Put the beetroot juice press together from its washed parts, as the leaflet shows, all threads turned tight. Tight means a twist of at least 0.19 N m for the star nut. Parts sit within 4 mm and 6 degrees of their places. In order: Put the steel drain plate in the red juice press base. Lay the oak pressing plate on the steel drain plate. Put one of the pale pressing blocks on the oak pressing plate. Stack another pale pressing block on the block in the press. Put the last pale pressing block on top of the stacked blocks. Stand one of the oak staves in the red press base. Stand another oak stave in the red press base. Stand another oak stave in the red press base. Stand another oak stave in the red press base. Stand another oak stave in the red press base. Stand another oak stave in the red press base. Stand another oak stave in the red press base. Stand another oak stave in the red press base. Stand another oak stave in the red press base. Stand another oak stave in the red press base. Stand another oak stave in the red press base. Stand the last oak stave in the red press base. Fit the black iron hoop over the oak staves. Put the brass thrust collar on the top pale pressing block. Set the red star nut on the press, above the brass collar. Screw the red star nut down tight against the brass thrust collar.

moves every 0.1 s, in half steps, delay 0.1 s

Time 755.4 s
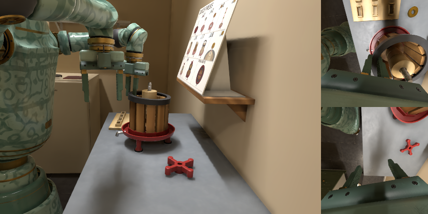C514 R463535403504599488592500538076e442480340 L474544468495600500597505476015e452488535

hold
hold
hold
hold
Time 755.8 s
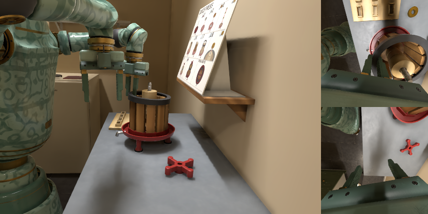C514 R463535403504599488592500538076e442480340 L474544468495600500597505476015e452488535

R500500500
R506506502500496500500 L500496500500500500500
R515514503500488500505 L500496500501500503500
R530528506498480499500 L500496500499500504500
R543540507497472498504 L498498499501500506510
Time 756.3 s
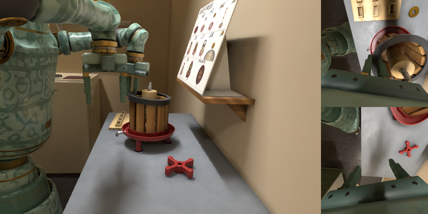C514 R467538404505599488589501546081e444482341 L474544468492600500597508476015e452488534

R552546508499468497500 L500498500501500503506
R555550508499466497503
R557552509498464496500
R557552512498464496504 L497498501
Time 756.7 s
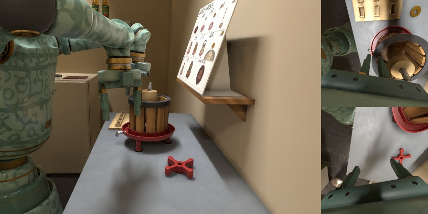C514 R479550406510599488574501567088e448486345 L474543467490600500597510476021e452488534

R557552512499464497500 L497488501
R557550509499464497504 L499474502500500500506
R557550509501464496500 L503468509496496499500
R557550512501462496504 L505468521490492501513
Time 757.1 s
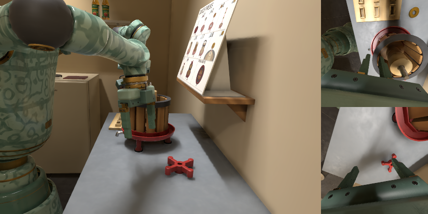C514 R492561408514599491553501585096e453491350 L475539468490600499597509477027e451485535

R557552512499462494500 L510472536483486501500
R557552512499464494504 L513478545477480502510
R554548512501466496500 L518488548476478500500
R549542509501470496500 L523496549474478499508
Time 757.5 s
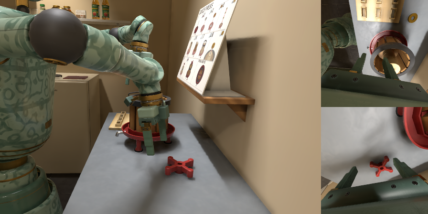C514 R505573410518598494527501596104e457497356 L478535477492598482599507489048e446488549

R534532506501478496500 L526508547472478498500
R521520505501486498500 L530520544473478497504
R511508502501492498500 L537536542474478495500
L542552538473478494500
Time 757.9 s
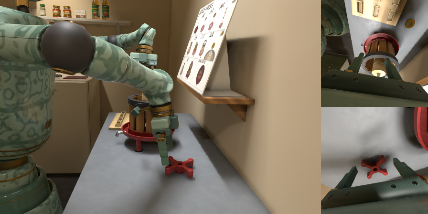C514 R510578411520598497515500599104e458500359 L485539487499592461600504505060e439498563

L545566533474478492500
L548576530476478493500
L550580526480480494500
L553580528483482493500
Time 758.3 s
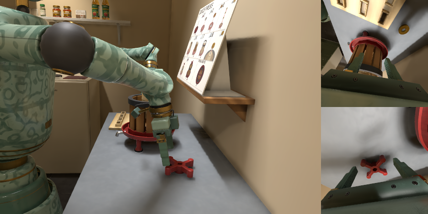C514 R510578411520598497515500599104e458500358 L495556494510584446598502521060e432513568

L559574530486486493500
L564568533492492494500
L565558532495496497500
L560548528
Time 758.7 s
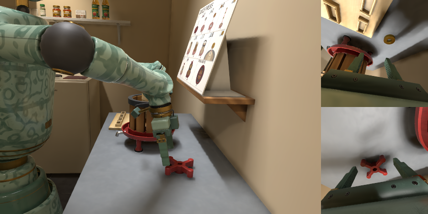C514 R510578411520598497515500599104e458500358 L507569501516579441596501527060e432521565

L544534520501498498500
L527520513
L513508506
L503502499
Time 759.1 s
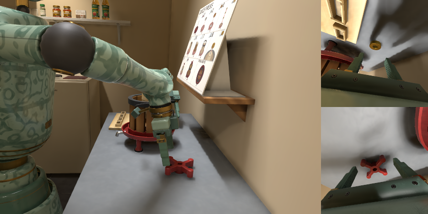C514 R511578411520598497515500599104e458500358 L516576506517579441596500528060e437525557

hold
hold
L499510497
L500522493
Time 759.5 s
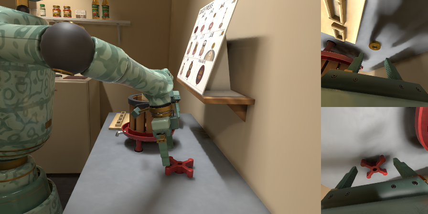C514 R510578411520598497515500599104e458500358 L516577505517579441596500528060e437525557

L499536487
L498546484
L497540486
L499526490
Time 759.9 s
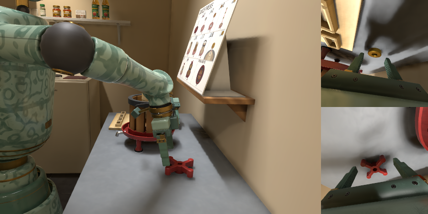C514 R511578411520598497515500599104e458500358 L516586502517579441596500528060e438530553

L498512496e502498497
Le502494501
hold
L498500499500500500460
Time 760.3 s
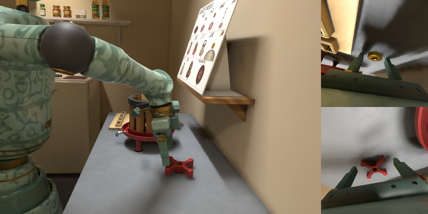C514 R510578411520598497515500599104e458500359 L516588502517579441596500528060e438530552

L500500500500500500460
L500498500500500500460
L500498500500500500490
L498496499500500500490
L496484499500500500490
